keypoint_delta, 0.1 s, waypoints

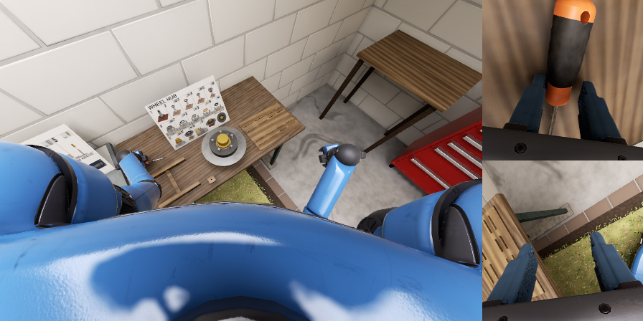R 384 672 309, 19 91 38, 22 34 -91, 60. L -585 903 386, -17 94 30, -29 -34 89, 38. Base. Camera 917, 0 92 40, 100 0 0

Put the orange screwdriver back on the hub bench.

R500500500 L501503498500499503503501495 B500500500
